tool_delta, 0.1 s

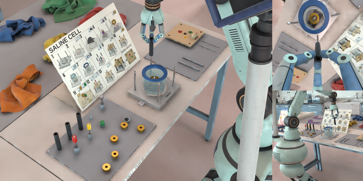R 58 884 1198, 0 100 0, -86 0 51, 11, tips 0 -13 146, 13 7 146, -11 7 146. Base. Camera 1100, 0 70 71, 100 1 0

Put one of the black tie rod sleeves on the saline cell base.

R499500502500502500489t500512494i484490490m516493491 B500500500
